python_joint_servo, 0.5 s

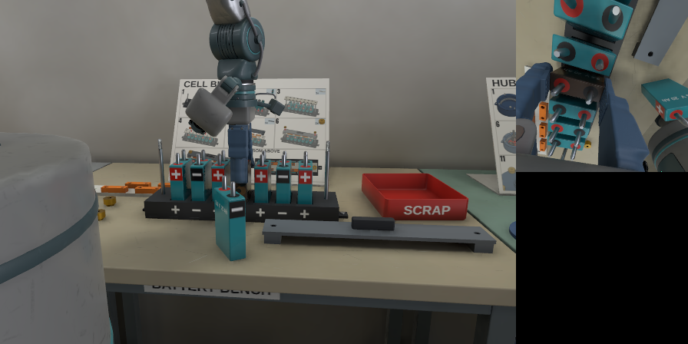R joints 41 43 112 0 25 -117, 411 -325 888, 0 0 -100, -97 23 0, 73. Torso joints 264. Base. Camera -311 -275 1079, 96 -11 -25, -12 -99 -1
arm.servo_j([0.708, 0.747, 1.960, 0.003, 0.435, -2.049])
arm.gripper.move(0.073)
torso.move(0.264)
base.move(0.000, 0.000, 0.000)

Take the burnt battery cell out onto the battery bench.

arm.servo_j([0.708, 0.639, 1.973, 0.005, 0.531, -2.047])
arm.gripper.move(0.063)
